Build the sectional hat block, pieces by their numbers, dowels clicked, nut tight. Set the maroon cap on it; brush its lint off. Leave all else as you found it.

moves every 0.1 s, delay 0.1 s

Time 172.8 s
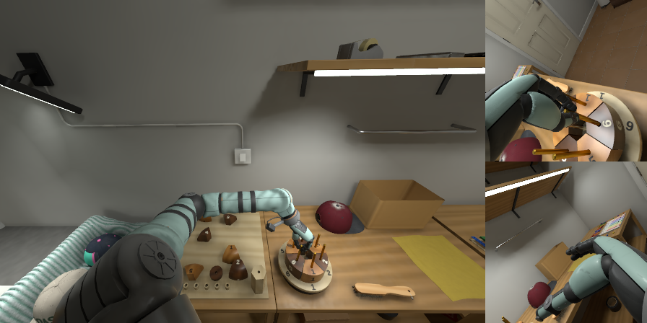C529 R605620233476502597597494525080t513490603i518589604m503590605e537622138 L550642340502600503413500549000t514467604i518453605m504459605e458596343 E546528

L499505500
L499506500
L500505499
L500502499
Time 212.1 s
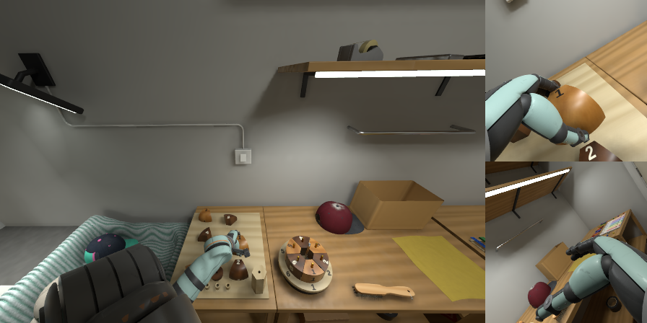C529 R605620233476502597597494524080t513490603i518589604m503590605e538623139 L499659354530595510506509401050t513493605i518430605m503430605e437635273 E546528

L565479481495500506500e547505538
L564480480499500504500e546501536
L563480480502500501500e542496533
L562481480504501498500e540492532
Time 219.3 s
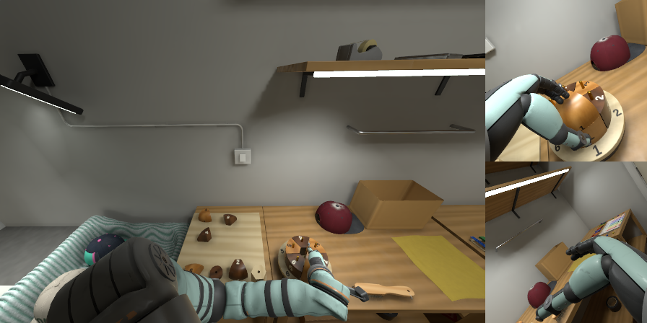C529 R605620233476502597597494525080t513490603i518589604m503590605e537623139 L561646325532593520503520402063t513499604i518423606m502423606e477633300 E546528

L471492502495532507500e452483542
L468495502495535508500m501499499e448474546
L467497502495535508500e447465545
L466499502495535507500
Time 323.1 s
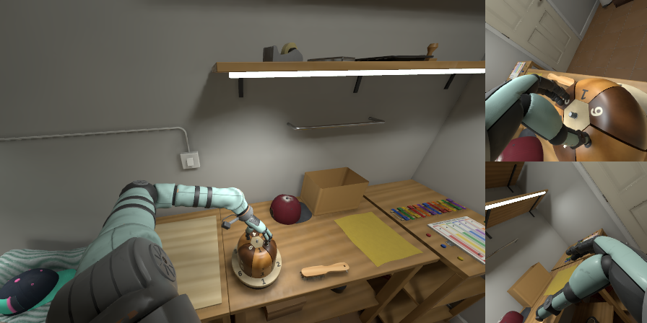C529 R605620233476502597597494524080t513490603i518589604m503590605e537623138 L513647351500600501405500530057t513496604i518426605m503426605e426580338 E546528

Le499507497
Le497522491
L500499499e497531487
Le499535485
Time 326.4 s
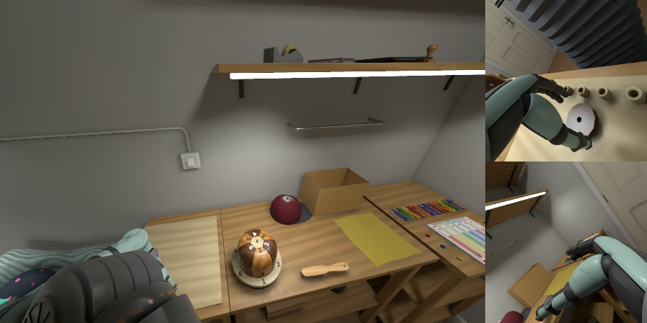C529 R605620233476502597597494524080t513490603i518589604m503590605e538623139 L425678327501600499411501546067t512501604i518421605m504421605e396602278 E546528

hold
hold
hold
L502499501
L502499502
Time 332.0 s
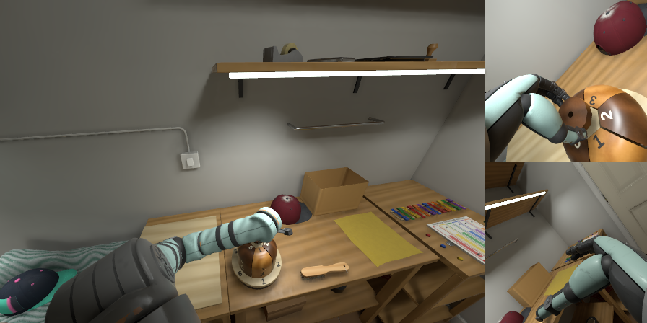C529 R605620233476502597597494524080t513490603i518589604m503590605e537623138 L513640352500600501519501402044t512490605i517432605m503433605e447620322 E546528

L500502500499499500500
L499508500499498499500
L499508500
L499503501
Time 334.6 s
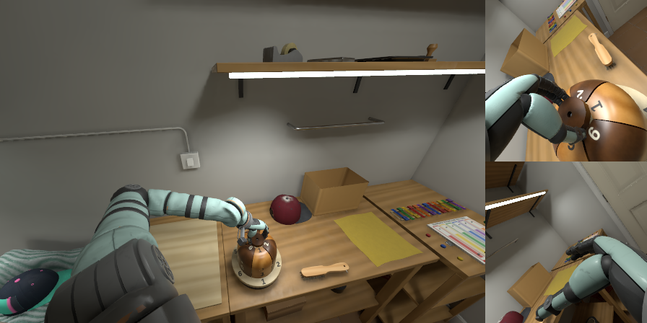C529 R605620233476502597597494524080t513490603i518589604m503590605e537623138 L513646351499600498407498464044t511489604i517432605m503433605e422579336 E546528

L499501501500545499500
L499501500499546500500e517518506
L499501500499548500500
L500501500499549500500
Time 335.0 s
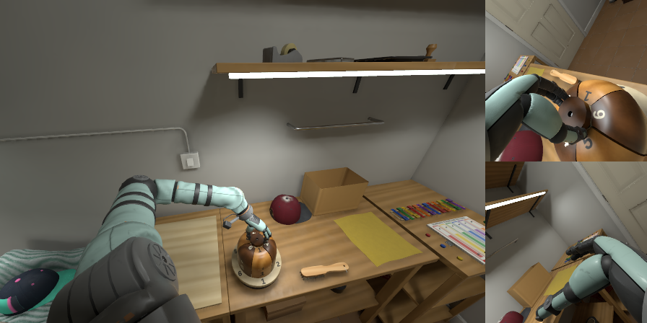C529 R605620233476502597597494524080t513490603i518589604m503590605e537623139 L513646352498600499405499532044t512490605i517432605m503433605e427578340 E546528

L500500500499548500500
L500500500500542500500
L500501500500534500500t500483498i500512499m500506500
L500500500500520500500t500493500i500505500m500502500
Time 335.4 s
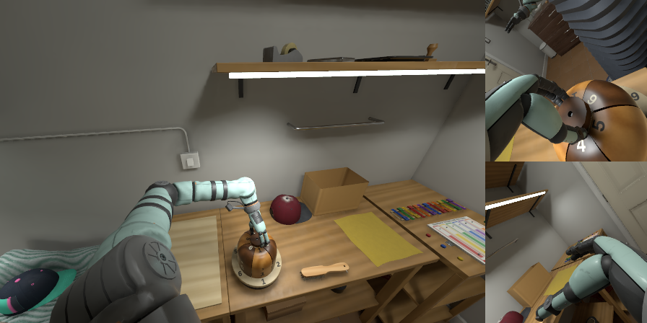C529 R605620233476502597597494524080t513490603i518589604m503590605e537623138 L513646351499600500448500586044t513490605i517432605m503433605e440585344 E546528

L500500500500508500500t499500500i500499500m500499500
Lt499501500i500499500
Lt499501500i500498500m500498500
Lt500502500i500498500m500498500
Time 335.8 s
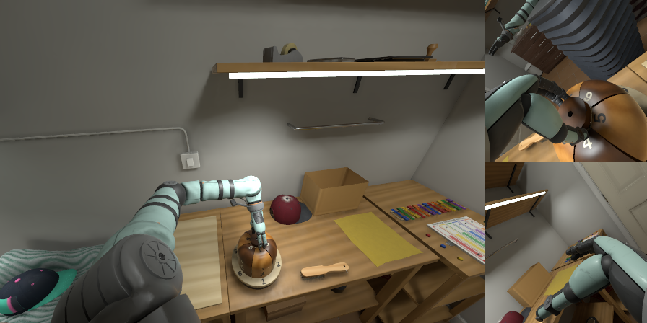C529 R605620233476502597597494524080t513490603i518589604m503590605e537623138 L513646351499600500465500594047t513491605i517430605m503431605e445585345 E546528

Lt500505500i500496500m500495500
Lt500504500i500496500
Li500498500
hold
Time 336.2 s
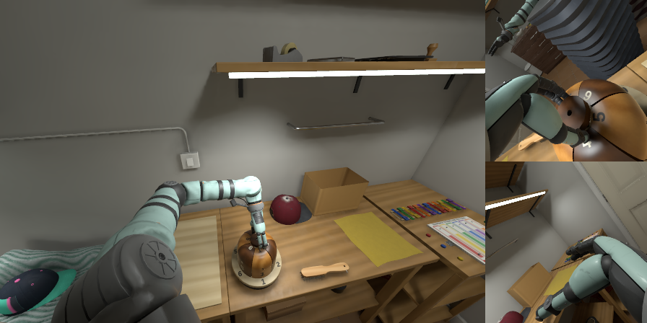C529 R605620233476502597597494524080t513490603i518589604m503590605e537623138 L513646351499600500465500594055t512495605i517426605m503427605e445586345 E546528

hold
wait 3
L499499498
hold
hold
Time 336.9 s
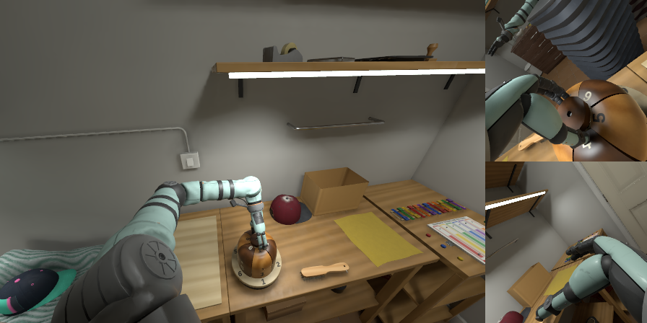C529 R605620233476502597597494525080t513490603i518589604m503590605e537623138 L512646351499600500465500594057t512496605i517426605m503426605e444586345 E546528

L499486499500498500500
L499474499499495500500
L500479500497485497500
L499488501495474494500
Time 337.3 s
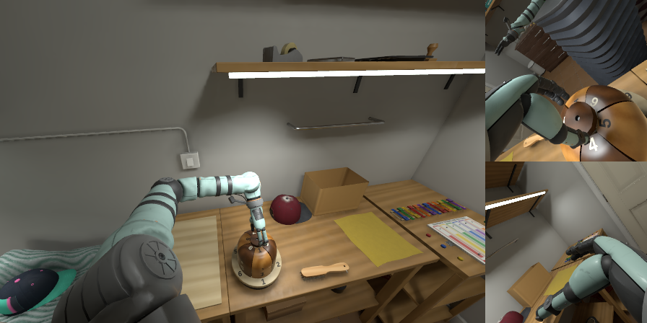C529 R605620233476502597597494525080t513490603i518589604m503590605e537623138 L512640351499600498459501591057t512496605i517426605m503426605e442582345 E546528

L498493501495470494500
L498495501494469494500
L498495501494469493500
L499495500495469493500
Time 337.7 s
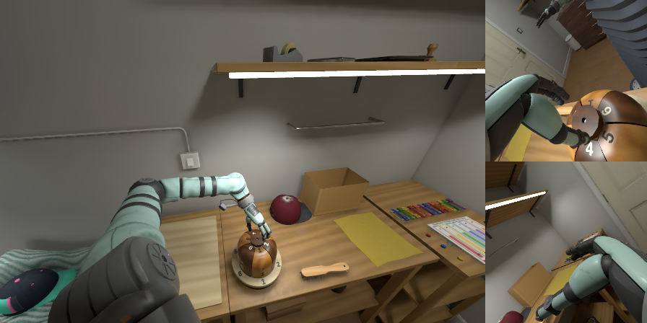C529 R605620233476502597597494525080t513490603i518589604m503590605e537623138 L512637351511599492423513562057t512496605i517426605m503426605e431580341 E546528

L499495499494469493500e474486487
L499495500494469493500
L500495500495469493500
L500495500495470494500
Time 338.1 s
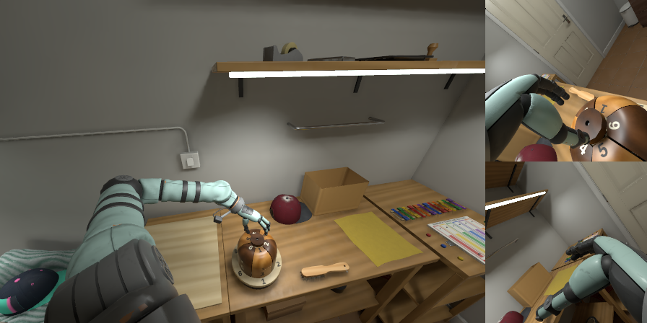C529 R605620233476502597597494525080t513490603i518589604m503590605e537622138 L512635352525597492405526518057t512496605i517426605m503426605e419574335 E546528

L500496500495475495500
L500497500497481495500
L501498500498490497500
L501498500499497499500
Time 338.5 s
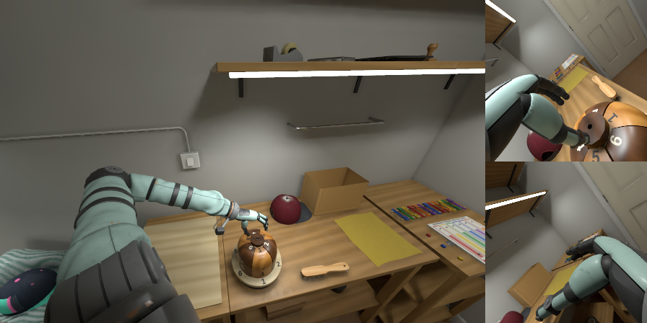C529 R605620233476502597597494525080t513490603i518589604m503590605e537622138 L512634352534594497407533484057t512496605i517426605m503426605e415565333 E546528

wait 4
L501499500
hold
hold
Lt501499500
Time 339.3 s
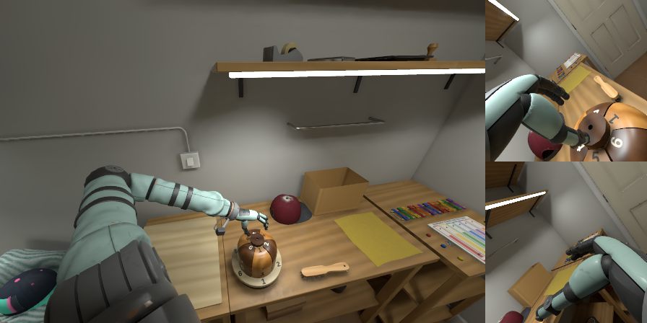C529 R605620233476502597597494524080t513490603i518589604m503590605e537622138 L512634352534594496407533483057t512496605i517426605m503426605e415565333 E546528

Lt514493501i501492499m500497501
Lt537473495i502479495m500486501
Lt547452481i504466486m500467496
Lt533437466i504467483m500454484
Lt502438461i503474482m501460480
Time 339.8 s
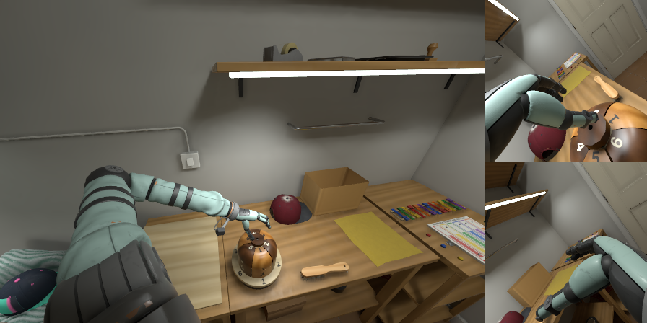C529 R605620233476502597597494524080t513490603i518589604m503590605e537622138 L512634352534594496407533483053t546476602i519407601m503412606e415565333 E546528

Lt488459472
Lt485478485i500496496m501494495
Lt493495498i497509508m500506505
Lt496510507i492534521m499540518
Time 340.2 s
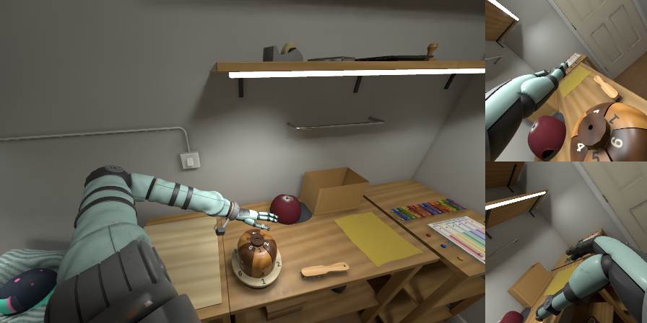C529 R605620233476502597597494524080t513490603i518589604m503590605e537622138 L512634352534594496407533483025t551416564i522382584m504374588e415565333 E546528

Lt491524511i492560522m500577502
Lt482535507i496567511m501578475
Lt473537497i500547502m502552461
Lt478529494i501522497
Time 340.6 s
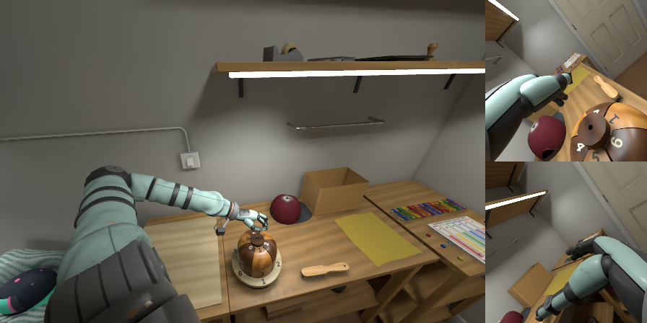C529 R605620233476502597597494524080t513490603i518589604m503590605e537622138 L512634352534594496407533483000t540433574i513434608m504445596e415565333 E546528

Lt487515495
Lt495507498i500503499m500502494
L501499501t498502500i500503499m500500496
L502506505t499501499m500500497
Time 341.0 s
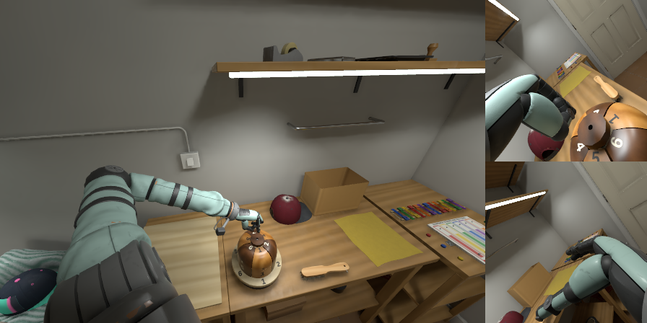C529 R605620233476502597597494524080t513490603i518589604m503590605e537622138 L512634352534594496407533483000t520461568i514457605m505463566e415565333 E546528

L502513510t499501499
L502516512
L502517510t499501500
L501515505
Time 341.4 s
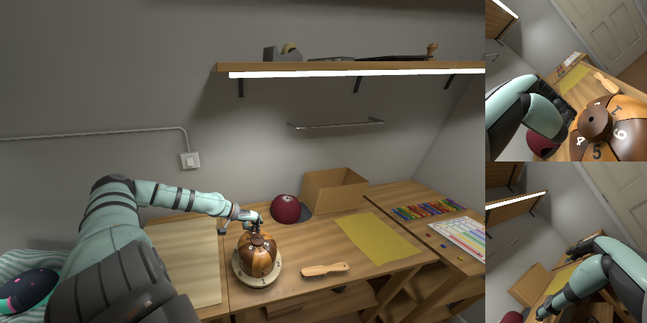C529 R605620233476502597597494524080t513490603i518589604m503590605e537622138 L513639356534594496407533483000t519463567i514460604m505463563e416572333 E546528

L501510501t499500500
L508504497
L514504493i500498501
L513504488
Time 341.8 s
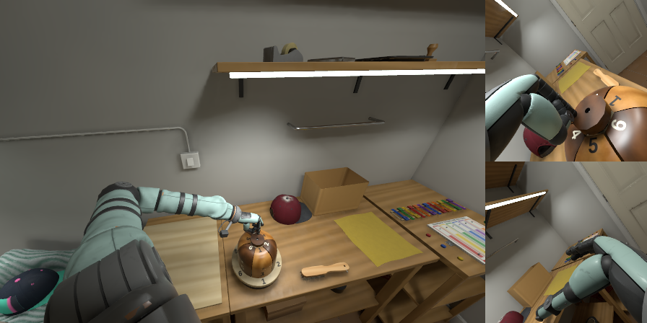C529 R605620233476502597597494524080t513490603i518589604m503590605e538623139 L515644357534594497407533483000t518463567i515461604m505463563e418577334 E546528

L507504484i500498501
L500504483i499497501
L494502484
L487502486
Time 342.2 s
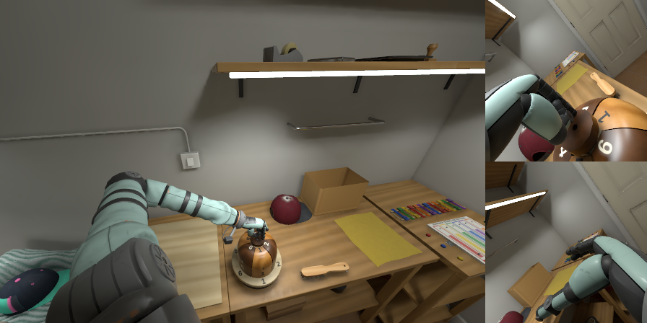C529 R605620233476502597597494524080t513490603i518589604m503590605e537623138 L517644351534594497407533483000t518463567i515459605m505463563e422571338 E546528

L482502491
L480502499i501507498
L479501507i502513497
L481501514i502518496
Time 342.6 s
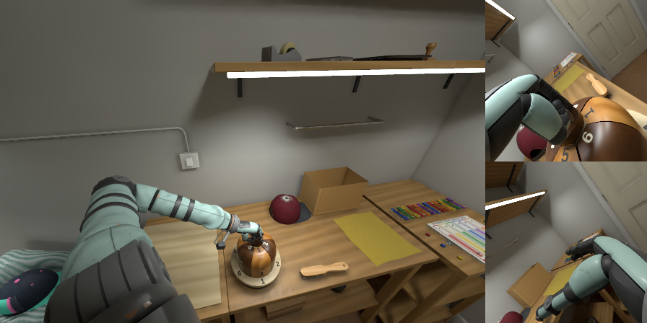C529 R605620233476502597597494525080t513490603i518589604m503590605e536622139 L511644348534594496407533483000t518463567i513445608m505463563e413574332 E546528

L489502518i502515496
L499503520i502513496e504508501
L507503519
L513504515i501507497
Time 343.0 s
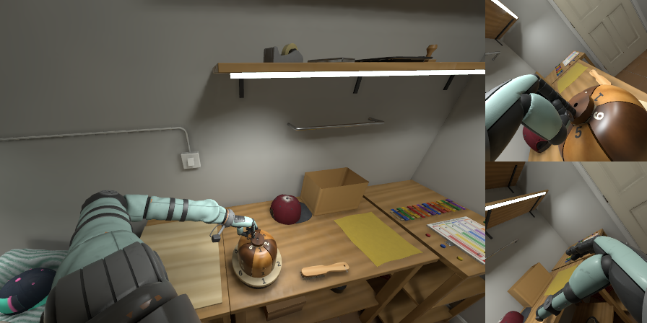C529 R605620233476502597597493524080t513490603i518589604m503590605e538623139 L509644355535594496407534483000t518463567i515459605m505463563e412580328 E546528

L517504509i500505498
L517504502i500503499
L517505495i499500500
L513505487i499497501
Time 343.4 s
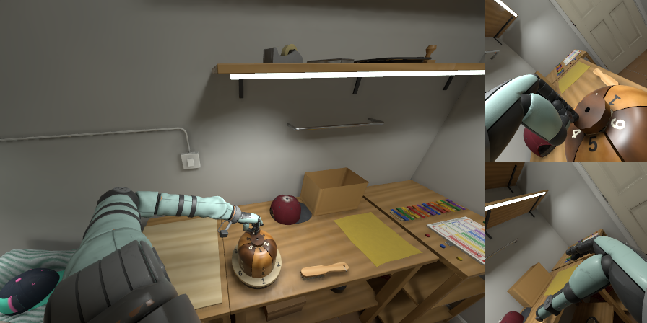C529 R605620233476502597597494524080t513490603i518589604m503590605e537623139 L515644358534594497407533483000t518464568i516469601m505463563e417580333 E546528

L508505482i499496502
L501504479i499496502e507479510
L494505480e507473510
L487504487i499496502e502481502
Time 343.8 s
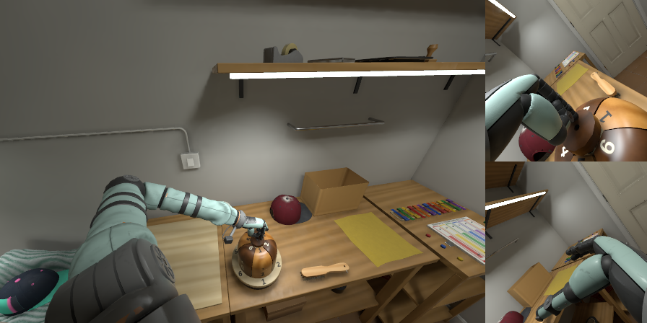C529 R605620233476502597597494524080t513490603i518589604m503590605e537623139 L518644351534594497407533483000t518463567i516467602m505463563e421572337 E546528

Re502501497 L483504493500500501500i499496502e494489497
L482504500i499497501
L482504507i499499500
L486504514
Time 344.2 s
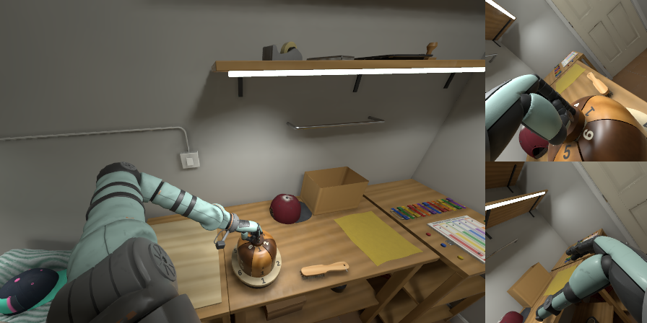C529 R605619233476502597597494524080t513490603i518589604m503590605e537622138 L511643348534594498407533483000t518463567i514455606m505463563e419563337 E546528

L491503519
L499503520i500504499
L506503519
L512503515i500502499
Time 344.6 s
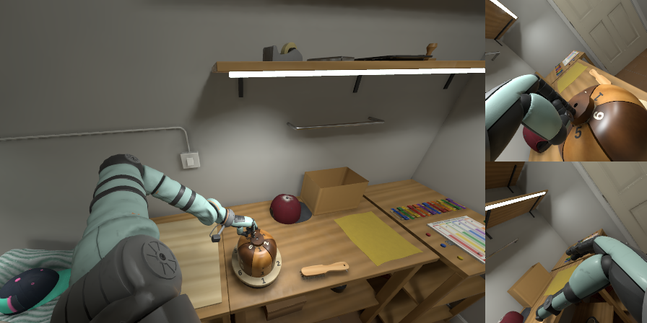C529 R605619233476502597597494524080t513490603i518589604m503590605e538622138 L508644354534594497407533483000t518463567i514458605m505463563e423559339 E546528

L516504510i500503499
L517504503
L517505496i499496502
L514505489i499496501
